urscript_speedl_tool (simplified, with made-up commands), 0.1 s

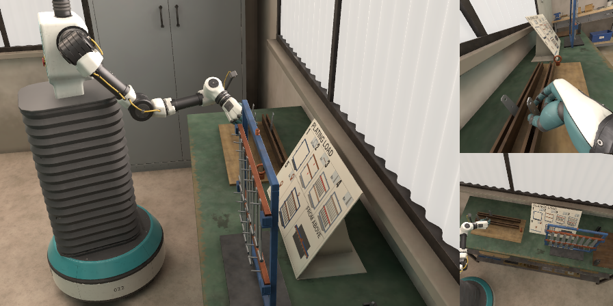R 74 819 1704, 75 65 6, 9 -2 -100, 11, tips 15 28 125, 16 63 126, 6 44 68, -10 41 61, -21 40 55. Base. Camera 1681, -2 49 87, 100 3 0

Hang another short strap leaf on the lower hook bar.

speedl(in_tool([0.121, 0.004, -0.135, 0.00, 0.00, 0.00]), a=5)
rq_move(255)
set_thumb([0.000, 0.000, 0.000])
set_index([0.000, 0.000, 0.000])
set_middle([0.000, 0.000, 0.000])
set_ring([0.000, 0.000, 0.000])
set_little([0.000, 0.000, 0.000])
set_base([0.000, 0.000, 0.00])
